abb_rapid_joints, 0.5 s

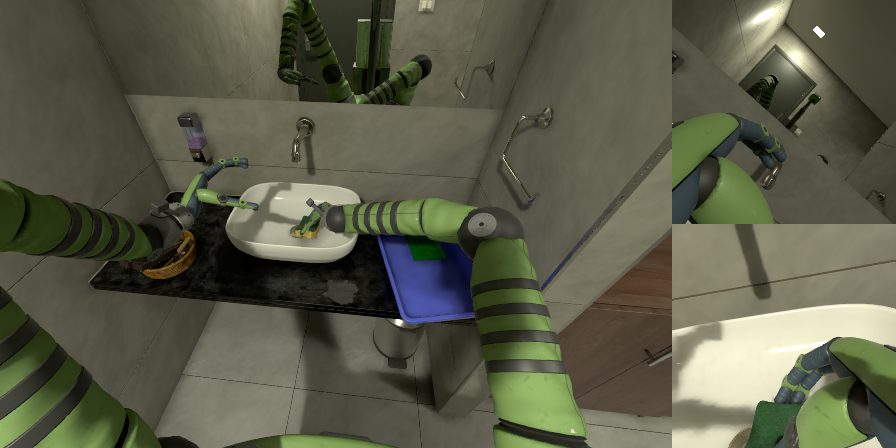R joints -6 68 33 80 60 -32 -43, 771 185 875, 16 62 -77, 97 -26 0, 67, tips 15 -1 145, 23 81 144, 6 82 144. L joints 5 8 -22 129 -62 -64 93, 598 282 1155, 48 -87 -12, -86 -43 -29, 118, tips 15 27 141, 23 -110 144, 6 -110 144. Torso joints 427. Camera 56 11 1546, 73 8 -68, 11 -99 0
T_ROB_R: MoveAbsJ [-5.6,67.5,32.7,80.3,60.2,-32.0,-43.3], vmax, fine, tool0;
T_ROB_R: g_MoveTo 66.9;
T_ROB_R: Set_thumb [15.2,-0.7,144.7];
T_ROB_R: Set_index [23.1,80.9,144.2];
T_ROB_R: Set_middle [6.3,81.6,144.2];
T_ROB_L: MoveAbsJ [4.8,8.4,-21.9,129.4,-61.9,-64.1,93.2], vmax, fine, tool0;
T_ROB_L: g_MoveTo 118.1;
T_ROB_L: Set_thumb [15.1,27.5,140.9];
T_ROB_L: Set_index [23.2,-110.2,143.8];
T_ROB_L: Set_middle [6.1,-110.3,143.7];
Set_torso [426.6];

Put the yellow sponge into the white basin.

T_ROB_R: MoveAbsJ [-5.2,69.4,32.4,80.1,56.7,-32.1,-40.5], vmax, fine, tool0;
T_ROB_R: g_MoveTo 52.1;
T_ROB_R: Set_thumb [15.0,2.3,145.1];
T_ROB_R: Set_index [22.9,78.3,143.7];
T_ROB_R: Set_middle [5.6,78.0,143.2];
T_ROB_L: MoveAbsJ [4.8,8.4,-21.9,129.4,-61.9,-64.2,93.2], vmax, fine, tool0;
